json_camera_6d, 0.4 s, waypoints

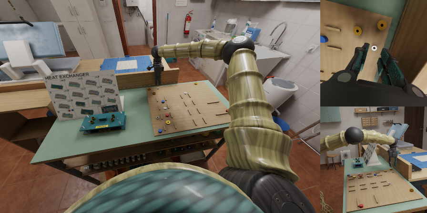R -21 -219 917, 0 71 70, -11 -70 71, 34. Base. Head -19 46. Camera 597, 0 -70 -72
{"arm": {"position": [-0.021, -0.219, 0.917], "rotation": [-0.993, 0.079, -0.083, -0.115, -0.698, 0.707], "gripper": 0.034}, "base": [0.000, 0.000, 0.000], "head": [-0.337, 0.796]}

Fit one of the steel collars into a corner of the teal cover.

{"arm": {"position": [-0.021, -0.217, 0.922], "rotation": [-0.993, 0.081, -0.081, -0.115, -0.703, 0.702], "gripper": 0.034}, "base": [0.000, 0.000, 0.000], "head": [-0.336, 0.796]}
